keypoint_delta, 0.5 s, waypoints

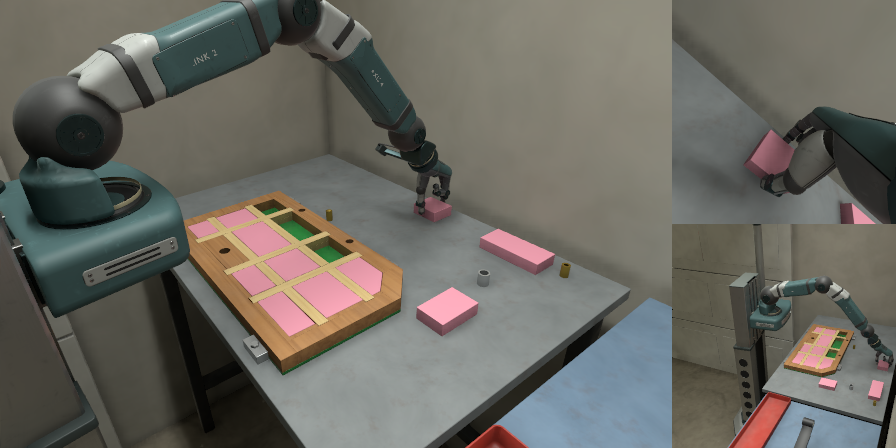R 209 495 990, -2 100 2, 81 0 59, 36, tips 15 11 124, 15 81 126, 7 44 68. Base. Camera 524, -2 48 88, 100 5 0

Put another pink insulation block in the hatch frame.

R461435496506501518483500500t501506500i500494500m500500500
